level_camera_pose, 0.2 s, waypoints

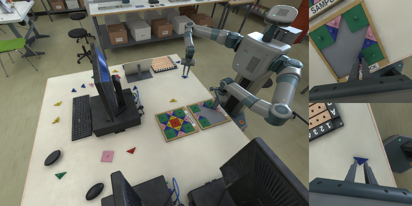R 322 913 1173, 0 100 0, 98 0 -21, 26. L 505 921 745, 0 100 -1, -2 1 100, 10. Base. Camera 959, 0 76 65, 100 0 0
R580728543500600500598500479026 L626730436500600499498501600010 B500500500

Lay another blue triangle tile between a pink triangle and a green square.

R581731544 L626732437500600499498501600007
